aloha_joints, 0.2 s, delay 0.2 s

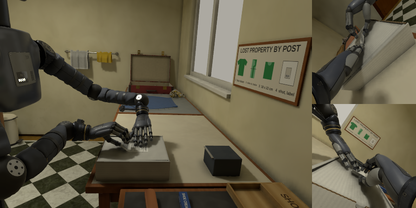R joints 34 24 -88 114 -49 -82 91, 477 7 102, 73 10 -67, 67 4 74, 16, tips 15 31 125, 21 62 125, 4 62 125, -13 62 122, -28 65 110. L joints 42 35 -50 81 93 -64 -75, 546 111 44, 16 -19 -97, 8 98 -18, 29, tips 56 -104 74, 27 -143 97, 4 -153 102, -17 -144 98, -39 -120 88. Torso joints 680. Base. Camera 557 -754 442, 5 97 -23, 100 -4 5
[0.740, 0.608, -0.867, 1.413, 1.626, -1.110, -1.311, 0.30, 0.056, -0.104, 0.074, 0.027, -0.143, 0.097, 0.004, -0.153, 0.102, -0.017, -0.144, 0.098, -0.039, -0.120, 0.088, 0.599, 0.420, -1.531, 1.989, -0.858, -1.436, 1.583, 0.17, 0.015, 0.031, 0.125, 0.021, 0.062, 0.125, 0.004, 0.062, 0.125, -0.013, 0.062, 0.122, -0.028, 0.065, 0.110, 0.680, 0.000, 0.000, 0.000]

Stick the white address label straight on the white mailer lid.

[0.748, 0.605, -0.884, 1.409, 1.595, -1.111, -1.296, 0.15, 0.056, -0.104, 0.074, 0.028, -0.136, 0.104, 0.005, -0.148, 0.108, -0.018, -0.144, 0.098, -0.040, -0.122, 0.085, 0.583, 0.421, -1.537, 2.010, -0.875, -1.453, 1.571, 0.17, 0.015, 0.031, 0.125, 0.021, 0.062, 0.125, 0.004, 0.062, 0.125, -0.012, 0.062, 0.122, -0.028, 0.065, 0.110, 0.680, 0.000, 0.000, 0.001]
